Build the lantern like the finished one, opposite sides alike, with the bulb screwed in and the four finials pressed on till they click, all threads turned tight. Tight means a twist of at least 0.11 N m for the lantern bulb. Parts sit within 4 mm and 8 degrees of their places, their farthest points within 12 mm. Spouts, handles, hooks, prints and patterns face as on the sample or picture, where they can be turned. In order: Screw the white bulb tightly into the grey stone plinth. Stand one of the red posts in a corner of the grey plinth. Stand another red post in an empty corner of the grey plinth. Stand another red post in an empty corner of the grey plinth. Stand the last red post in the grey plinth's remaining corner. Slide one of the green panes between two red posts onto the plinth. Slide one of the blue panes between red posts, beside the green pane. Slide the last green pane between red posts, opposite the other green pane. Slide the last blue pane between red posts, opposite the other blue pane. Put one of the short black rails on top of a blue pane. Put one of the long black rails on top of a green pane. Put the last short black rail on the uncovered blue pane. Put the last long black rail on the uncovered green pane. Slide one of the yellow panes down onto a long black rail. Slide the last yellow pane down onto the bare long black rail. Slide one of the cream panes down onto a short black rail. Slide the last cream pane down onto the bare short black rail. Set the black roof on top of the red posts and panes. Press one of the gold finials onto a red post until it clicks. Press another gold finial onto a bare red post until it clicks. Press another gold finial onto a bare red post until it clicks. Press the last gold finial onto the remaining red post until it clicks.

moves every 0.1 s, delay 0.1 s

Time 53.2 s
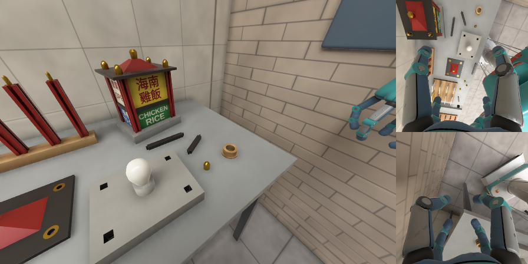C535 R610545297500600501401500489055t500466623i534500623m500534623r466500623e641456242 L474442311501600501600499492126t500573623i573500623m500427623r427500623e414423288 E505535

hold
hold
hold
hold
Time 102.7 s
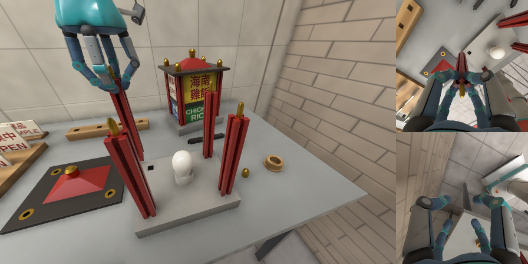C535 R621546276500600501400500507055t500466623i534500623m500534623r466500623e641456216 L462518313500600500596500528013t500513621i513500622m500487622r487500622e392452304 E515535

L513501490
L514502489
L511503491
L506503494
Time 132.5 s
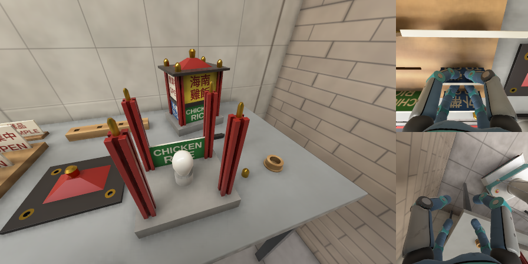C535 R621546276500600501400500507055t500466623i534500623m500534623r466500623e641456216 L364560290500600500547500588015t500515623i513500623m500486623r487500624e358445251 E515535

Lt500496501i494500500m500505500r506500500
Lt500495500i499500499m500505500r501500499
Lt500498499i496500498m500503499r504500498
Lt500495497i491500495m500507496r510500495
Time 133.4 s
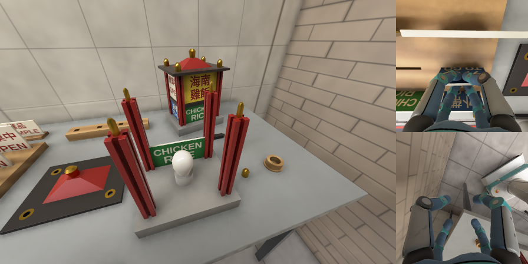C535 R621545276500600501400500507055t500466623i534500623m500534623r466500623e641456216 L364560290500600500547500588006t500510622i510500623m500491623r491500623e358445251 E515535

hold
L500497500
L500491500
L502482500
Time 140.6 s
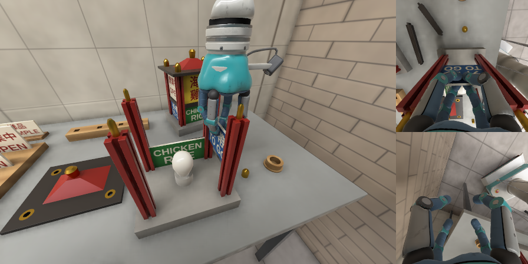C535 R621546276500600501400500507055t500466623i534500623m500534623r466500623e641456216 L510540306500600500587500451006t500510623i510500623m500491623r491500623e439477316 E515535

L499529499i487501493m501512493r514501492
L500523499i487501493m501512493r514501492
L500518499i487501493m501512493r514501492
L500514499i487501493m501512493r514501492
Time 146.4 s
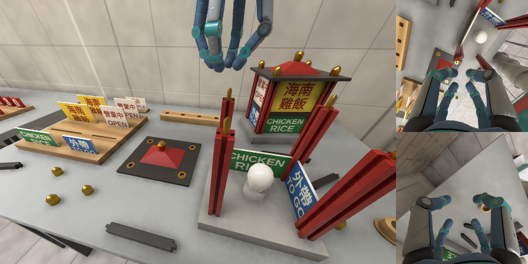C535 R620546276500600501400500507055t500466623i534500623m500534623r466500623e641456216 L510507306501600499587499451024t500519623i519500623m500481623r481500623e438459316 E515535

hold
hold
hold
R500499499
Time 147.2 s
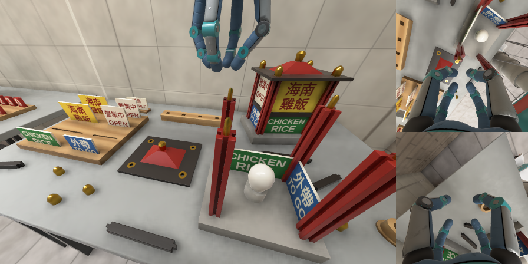C535 R620546276500600500400500507055t500466623i534500623m500534623r466500623e641456216 L507507306501600499587499451027t500520623i520500623m500480623r480500623e435459316 E515535

L468505506500498500500
L463507508500493500500
L461507508500487500500
L458507508500485500500
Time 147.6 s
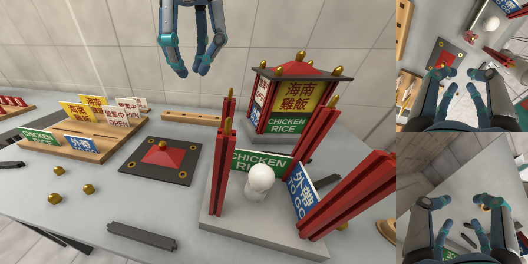C535 R620546276500600501400500507055t500466623i534500623m500534623r466500623e641456216 L492510310501600500592499460028t500521623i521500623m500479623r479500623e420461316 E515535

L453509510500487500500
L450510511500488501500
L450510511500489501500
L451509510500489500500
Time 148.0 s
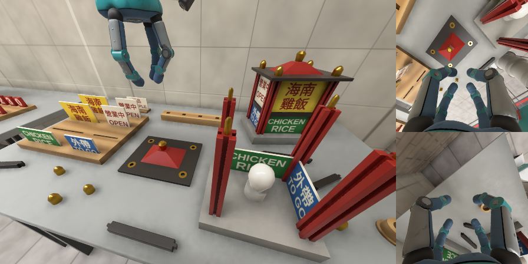C535 R620546276500600501400500507055t500466623i534500623m500534623r466500623e641456216 L471515314500600500598499478028t500521623i521500623m500479623r479500623e399462310 E515535

L451509510500489500500
L451510511500489500500
L450510511500489500500e462493470
L450510511500489500500
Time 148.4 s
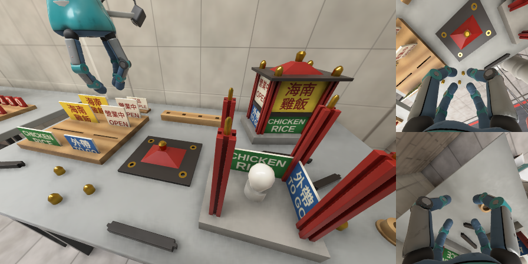C535 R620546276500600501400500507055t500466623i534500623m500534623r466500623e641456216 L449520319501600500600499495028t500521623i521500623m500479623r479500623e380461298 E515535

L451510511500489500500
L451510511500488501500
L451510511500488501500
L450510511500489500500
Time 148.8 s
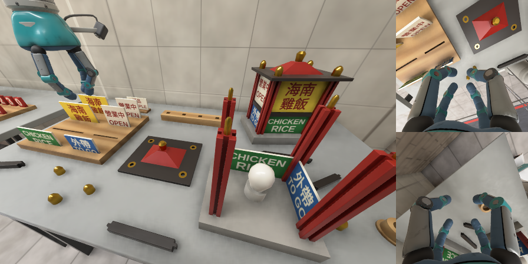C535 R620546276500600501400500507055t500466623i534500623m500534623r466500623e641456216 L428525324500600500599500512028t500521623i521500623m500479623r479500623e368459284 E515535

L450510511500489500500
L450510512500489500500
L451510512500489500500
L451510512501489500500
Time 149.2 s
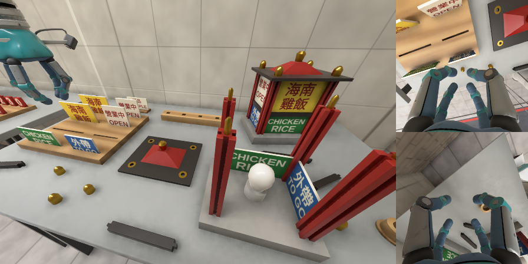C535 R620546276500600501400500507055t500466623i534500623m500534623r466500623e641456216 L406530329501600499596500528028t500521623i521500623m500479623r479500623e363456274 E515535

L450510511501489500500
L453509510500487501500
L458508509500484501500
L461508509500486500500
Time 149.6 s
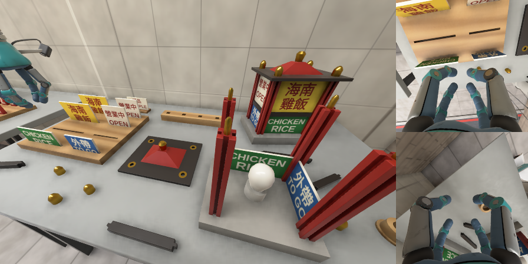C535 R620546276500600501400500507055t500466623i534500623m500534623r466500623e641456216 L385534333500600500589500547028t500521623i521500623m500479623r479500623e361455270 E515535

L461508509500492500500
L467507507
L477505505501499500500
L487503503
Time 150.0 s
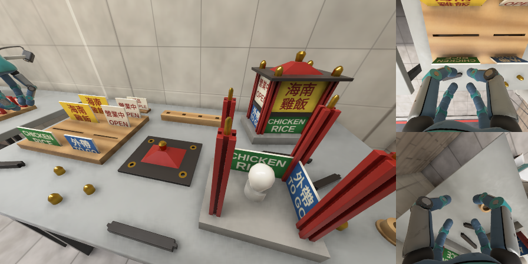C535 R620546276500600501400500507055t500466623i534500623m500534623r466500623e641456216 L371537336500600500585500553028t500521623i521500623m500479623r479500623e360457270 E515535

L495501501
hold
hold
hold
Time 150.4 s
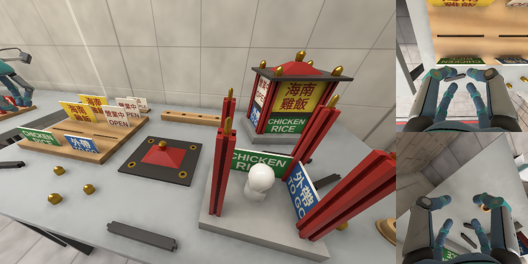C535 R620546276500600501400500507055t500466623i534500623m500534623r466500623e641456216 L370538337500600500585499553028t500521623i521500623m500479623r479500623e360457270 E515535

hold
hold
hold
hold
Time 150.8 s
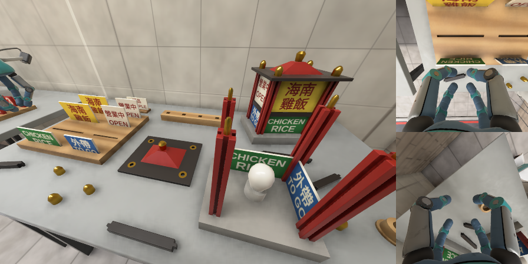C535 R620546276500600501400500507055t500466623i534500623m500534623r466500623e641456216 L370538337500600500585500553028t500521623i521500623m500479623r479500623e360457270 E515535

L500506499
L499514498
L498525497499500500500
L497532497e503511510
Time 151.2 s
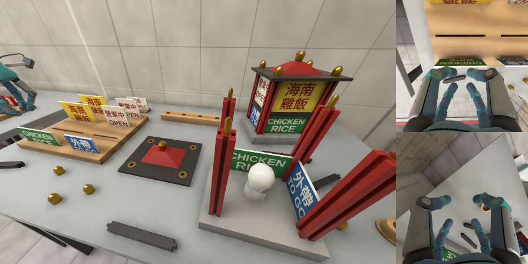C535 R620546276500600501400500507055t500466623i534500623m500534623r466500623e641456216 L370543336500600500585500553028t500521623i521500623m500479623r479500623e360458271 E515535

L498532497
L498527499
L499522498
L499516499
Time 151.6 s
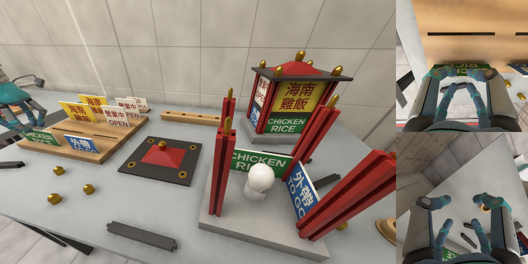C535 R620546276500600501400500507055t500466623i534500623m500534623r466500623e641456216 L369557336500600499585500553028t500521623i521500623m500479623r479500623e362465275 E515535

L500509499
hold
hold
L500498500t500496500i495500500m500504500r505500500
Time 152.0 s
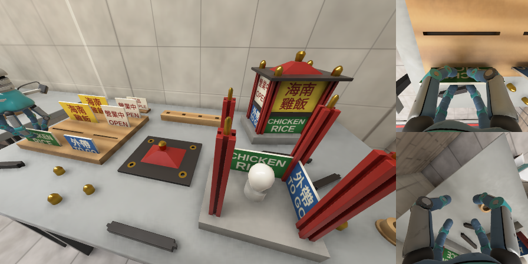C535 R620546276500600501400500507055t500466623i534500623m500534623r466500623e641456216 L369560336500600500585500553028t500521623i521500623m500479623r479500623e362466276 E515535

Lt500495500r506500500
Li495500500m500505500
Lt500495500i494500500m500505500r506500500
Lt500495500i494500500m500505500r506500500
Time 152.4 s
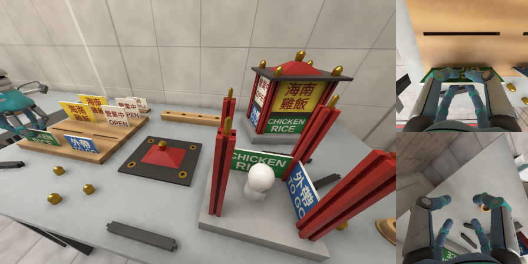C535 R620546276500600501400500507055t500466623i534500623m500534623r466500623e641456216 L369560336500600500585500553018t500515623i516500624m500484623r485500624e362466276 E515535

Lt500495500i494500500m500505500r506500500
Lt500495500i494500499m500505500r506500499
Lt500495500i494500499m500505500r502500499
Lt500499499i497500498m500502499r503500498
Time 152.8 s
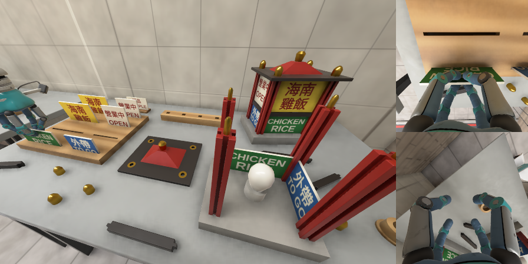C535 R620546276500600501400500507055t500466623i534500623m500534623r466500623e641456216 L369560336500600500585500553009t500511624i511500624m500488624r489500624e362466276 E515535

Lt500496497i493500496m500506496r509500496
Lt500493495i488500493m500511493r514500493
Lt500491495i486500492m500513492r516500491
hold
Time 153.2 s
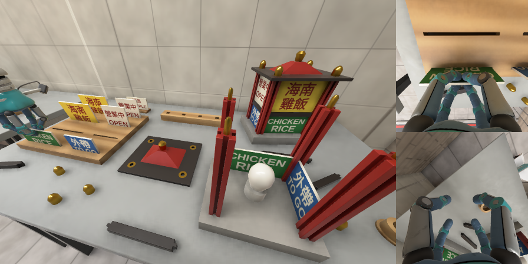C535 R620546276500600501400500507055t500466623i534500623m500534623r466500623e641456216 L369560336500600500585500553007t500510622i509500623m500490622r490500623e362466276 E515535

Lm500511494r514500492
hold
hold
L500490499
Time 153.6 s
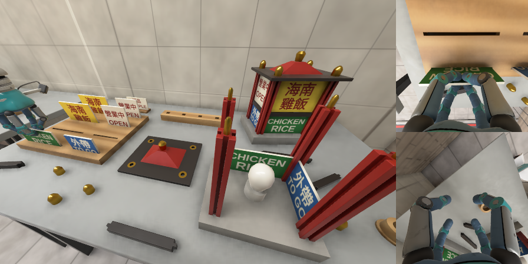C535 R620546276500600501400500507055t500466623i534500623m500534623r466500623e641456216 L369560336500600500585500553006t500510622i509500623m500490622r490500623e362466276 E515535

L501480499
L505468498
L511459496
L522458493
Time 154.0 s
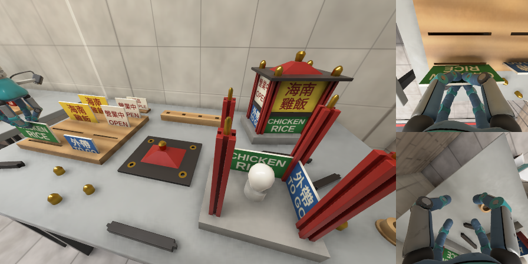C535 R620546276500600501400500507055t500466623i534500623m500534623r466500623e641456216 L372548335500600500585500553006t500510622i509500623m500490622r490500623e361460272 E515535

L534462490
L542471487
L547478485
L549483485499500500500
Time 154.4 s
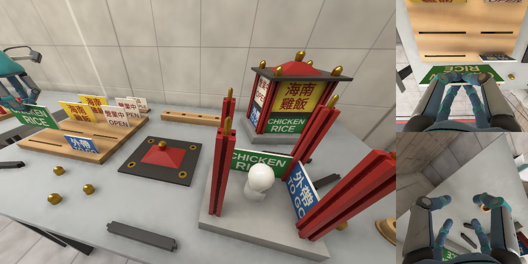C535 R620546276500600501400500507055t500466623i534500623m500534623r466500623e641456216 L389535330500600500585500553006t500510622i509500623m500490622r490500623e360454269 E515535

L550485485
L550486485
L550486485500500500500
L550485485
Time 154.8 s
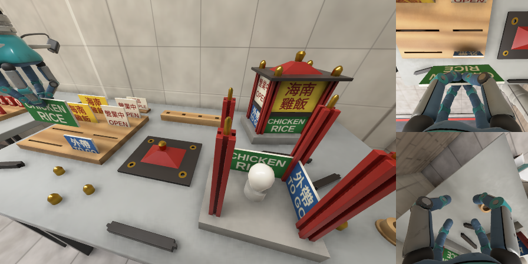C535 R620546276500600501400500507055t500466623i534500623m500534623r466500623e641456216 L411529324500600500585500553006t500510622i509500623m500490622r490500623e363456274 E515535

L550485484500501500500e513503523
L549485484e516503526
L549484484
L548484484
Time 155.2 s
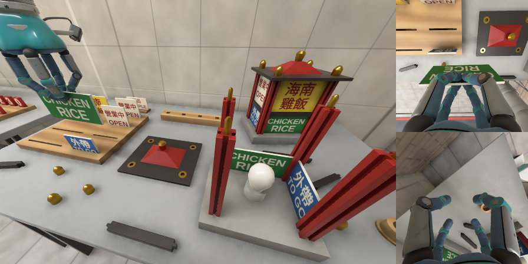C535 R620546276500600501400500507055t500466623i534500623m500534623r466500623e641456216 L433523318500600500585500553006t500510622i509500623m500490622r490500623e369458285 E515535

L548483484
L548483484
L548482483
L548482482
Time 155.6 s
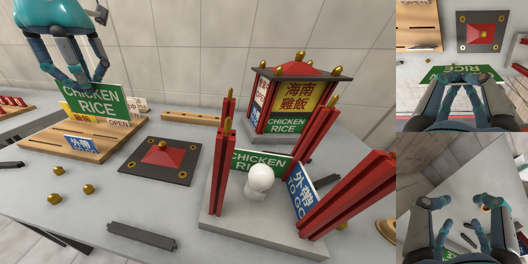C535 R620546276500600501400500507055t500466623i534500623m500534623r466500623e641456216 L454516311500600500585500553006t500510622i509500623m500490622r490500623e383460299 E515535

L548483482500500501500
L547483481e549492526
L547483480
L547483479
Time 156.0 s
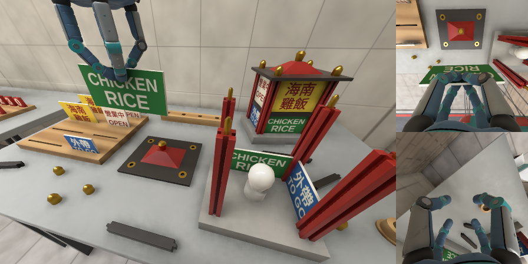C535 R620546276500600501400500507055t500466623i534500623m500534623r466500623e641456216 L475509303499600500585500553006t500510622i509500623m500490622r490500623e404457311 E515535

L546484478
L546484478500501499500
L546484477
L546484476
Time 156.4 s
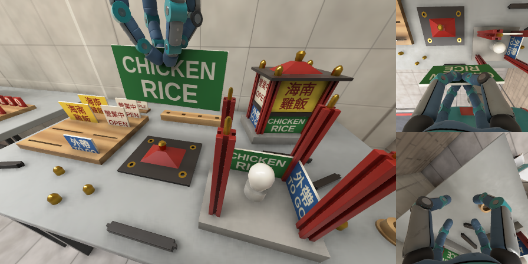C535 R620546276500600501400500507055t500466623i534500623m500534623r466500623e641456216 L496502294500600500585500552006t500510622i509500623m500490622r490500623e427453315 E515535

L546485475500500500500
L546486475
L545488475
L544492476
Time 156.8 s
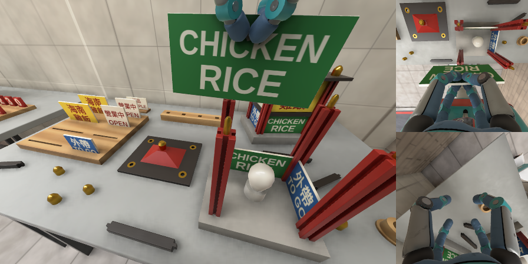C535 R620546276500600501400500507055t500466623i534500623m500534623r466500623e641456216 L516497283500600500585500552006t500510622i509500623m500490622r490500623e450449312 E515535

L540498478
L527506485
L513510492
R499498500 L504507497
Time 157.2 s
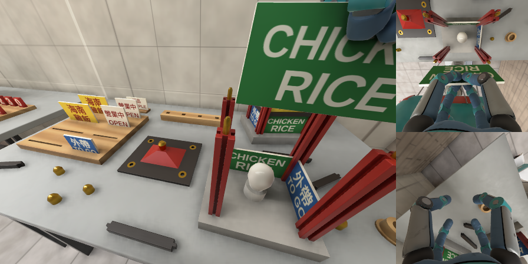C535 R620546276500600501400500507055t500466623i534500623m500534623r466500623e641456216 L528499277500600500585500552006t500510622i509500623m500490622r490500623e463449308 E515535

hold
hold
Li487501493m499510495r514501492
hold
hold
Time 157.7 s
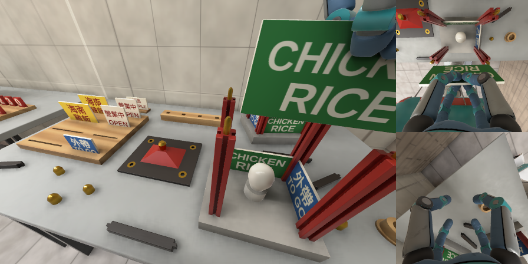C535 R620546276500600501400500507055t500466623i534500623m500534623r466500623e641456216 L529500277500600500585500552006t500510622i509500623m500490622r490500623e463449308 E515535

L499499499
hold
hold
hold
L499499499500501500500i488501493m499510495r514501492
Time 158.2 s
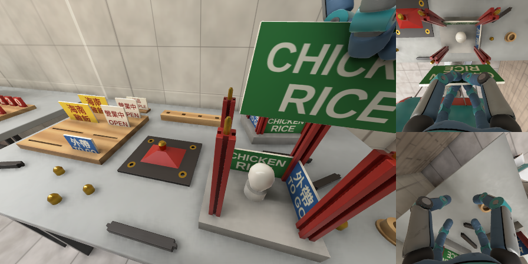C535 R620546276500600501400500507055t500466623i534500623m500534623r466500623e641456216 L528500277500600500585500552006t500510622i509500623m500490622r490500623e463449308 E515535

L498500500i488501493m499510495r514501492
L498501501500501499500i488501493m499510495r514501492
L498501501500502499500i488501493m499510495r514501492
L498501500501502499500i488501493r514501492
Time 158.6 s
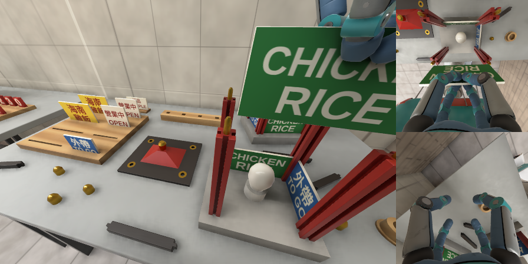C535 R620546276500600501400500507055t500466623i534500623m500534623r466500623e641456216 L528501277501600500587499550006t500510622i509500623m500490622r490500623e462450308 E515535

L498501500501501499500i488501493m499510494r514501492
L499502500500501499500i488501493m499511494r514501492
L499503500i488501493m499510494r514501492
L499504500i488501493m499510495r514501492
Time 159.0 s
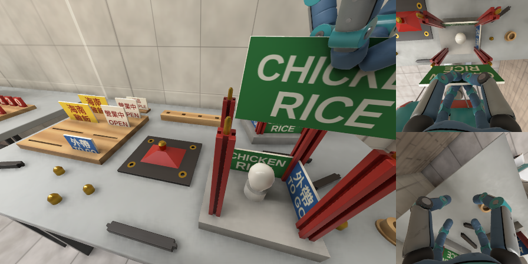C535 R620546276500600501400500507055t500466623i534500623m500534623r466500623e641456216 L527502278502600500587498549006t500510622i509500623m500490622r490500623e461451309 E515535

L499504499i488501493m499510495r514501492
L500503499i488501493m499510495r514501492
L500503499i488501493m499510495r514501492
L500504499i488501494m499510495r514501492
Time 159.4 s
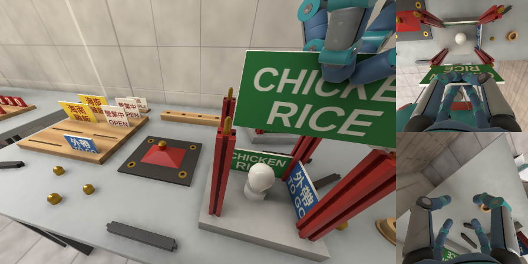C535 R620546276500600501400500507055t500466623i534500623m500534623r466500623e641456216 L527504278502600500587498549006t500510622i509500623m500490622r490500623e461452309 E515535

L500504499i488501494m499510495r514501492
L499504499i488501493m499510494r514501492
L499504499i487501493m499510494r514501492
L500504499i488501493m499510494r514501492
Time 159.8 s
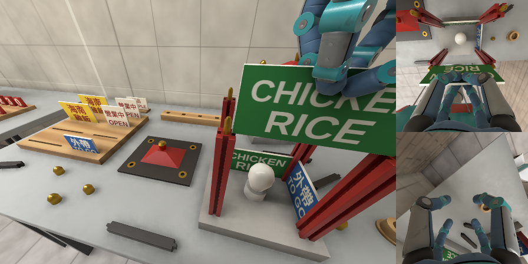C535 R620546276500600501400500507055t500466623i534500623m500534623r466500623e641456216 L527507278502600500587498549006t500510622i509500623m500490622r490500623e461454309 E515535

L500504499i488502493m499510495r514501492
L500503499i488502493m499510495r514502492
Li488502493m499510495r514502492
Li488502493m499510495r514502492
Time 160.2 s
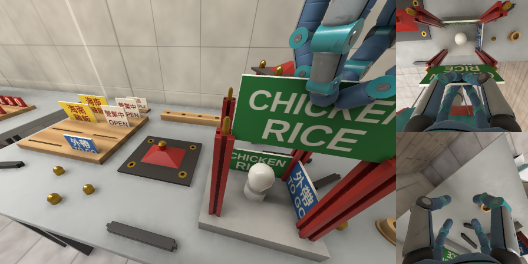C535 R620546276500600501400500507055t500466623i534500623m500534623r466500623e641456216 L527509278502600500587498549006t500510622i509500623m500490622r490500623e461455310 E515535

Lt500492495i488502493m499510495r514502492
Li488502493m499510495r514502492
L500502500i488502493m499510495r514502492
L500509500i488502494m499511495r514502492
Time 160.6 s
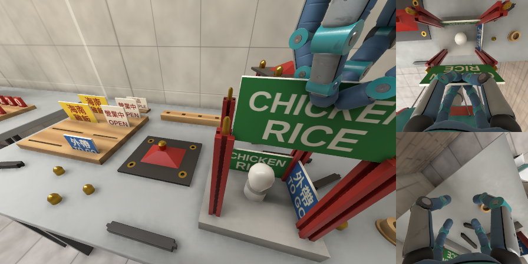C535 R620546276500600501400500507055t500466623i534500623m500534623r466500623e641456216 L527509278502600500587498549006t500509622i509500623m500490622r490500623e461455310 E515535

L500517499i488502494m499511495r514502492
L499525499i488502494m499511495r514502492
L499529499i488502493m499510494r514502492
L500531499500499499500i487502493m499511494r514502492
